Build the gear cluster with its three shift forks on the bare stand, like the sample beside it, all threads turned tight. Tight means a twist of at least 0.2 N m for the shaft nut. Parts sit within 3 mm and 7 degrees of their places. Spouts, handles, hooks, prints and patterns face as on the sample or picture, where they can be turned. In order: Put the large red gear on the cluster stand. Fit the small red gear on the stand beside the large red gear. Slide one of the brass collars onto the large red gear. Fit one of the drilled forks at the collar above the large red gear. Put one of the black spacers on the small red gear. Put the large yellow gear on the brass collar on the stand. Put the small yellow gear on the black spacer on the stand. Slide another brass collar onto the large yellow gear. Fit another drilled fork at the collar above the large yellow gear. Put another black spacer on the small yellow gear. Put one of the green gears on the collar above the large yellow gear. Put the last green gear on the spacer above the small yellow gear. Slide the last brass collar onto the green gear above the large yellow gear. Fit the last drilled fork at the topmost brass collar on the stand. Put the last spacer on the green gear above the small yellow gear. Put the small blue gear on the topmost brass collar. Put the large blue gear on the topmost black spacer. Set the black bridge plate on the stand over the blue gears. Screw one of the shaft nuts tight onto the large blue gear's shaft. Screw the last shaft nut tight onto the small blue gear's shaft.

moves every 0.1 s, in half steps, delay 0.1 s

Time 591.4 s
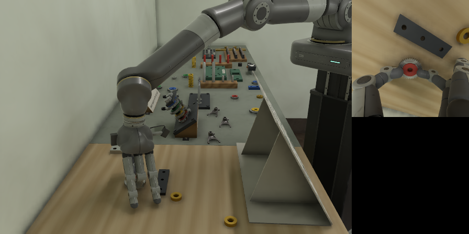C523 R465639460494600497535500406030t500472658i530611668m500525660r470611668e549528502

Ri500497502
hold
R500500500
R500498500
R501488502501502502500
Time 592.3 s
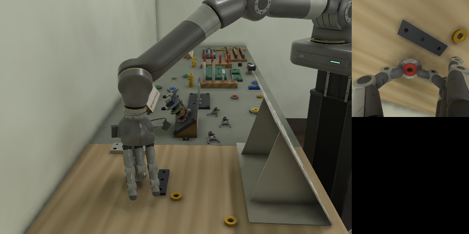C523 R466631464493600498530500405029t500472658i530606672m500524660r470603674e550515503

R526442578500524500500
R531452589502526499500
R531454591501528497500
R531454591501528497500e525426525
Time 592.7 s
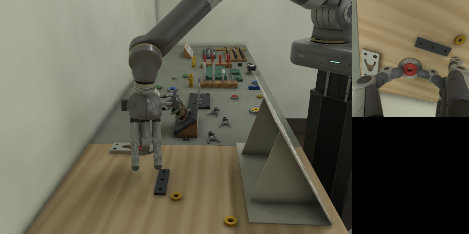C523 R472619482492600499512500401029t500472658i530606672m500524660r470603674e554494509

R531454591502528499500
R531454589502528499500
R529452590501528497500
R529454590501528497500
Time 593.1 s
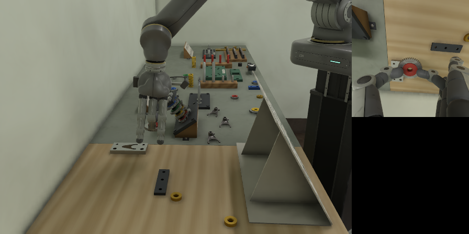C523 R479609502493600500490500400029t500472658i530606672m500524660r470603674e561479516

R529454592502528499500
R531454591500528500500
R531454589499526498500
R529456592501526497500
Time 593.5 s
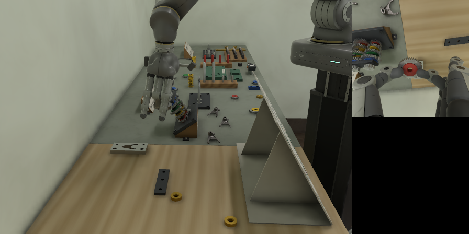C523 R486600522493600501469499405029t500472658i530606672m500524660r470603674e567467524

R529458590502528499500
R529462592502530499500
R531468595501530497500
R532476597499528498500e518480525
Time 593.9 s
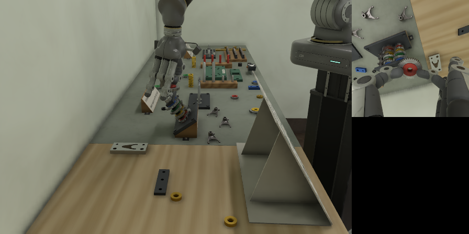C523 R493592543494600503449500414029t500472658i530606672m500524660r470603674e573460531

R532484599500530500500e516484524
R533492596502530499500
R534500598502530499500
R532508599502530499500
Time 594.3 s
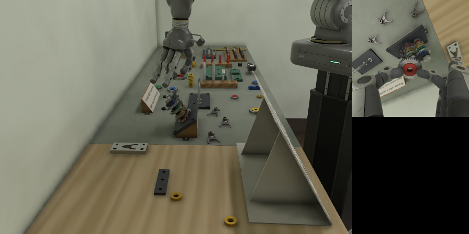C523 R500590565494600505431499428029t500472658i530606672m500524660r470603674e576457538

R532514599502530499500
R534516598499530498500
R532516597500530500500
R532516597502530499500
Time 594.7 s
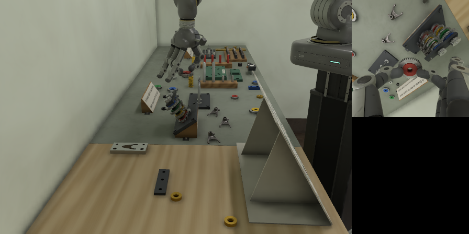C523 R508594587496600506416500446029t500472658i530606672m500524660r470603674e573458545

R533516596502530499500
R533516596500530500500
R534516598500528500500
R532516597500528500500
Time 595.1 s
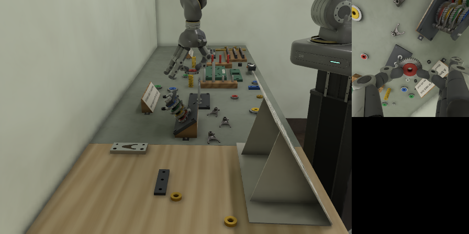C523 R515598608498600506406500467029t500472658i530606672m500524660r470603674e569461555

R531516591502528499500e478522537
R526512578503524501500e480520531
R522510562501520502500e486516529
R516506547500514500500
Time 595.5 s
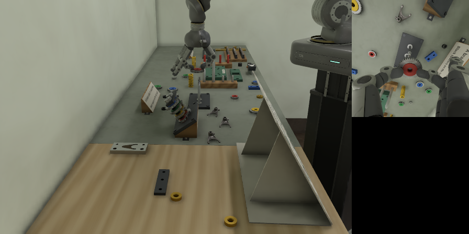C523 R521601626499600507401500485029t500472658i530606672m500524660r470603674e565465563

R509504529500508500500
R503500514502504499500
hold
R502498499
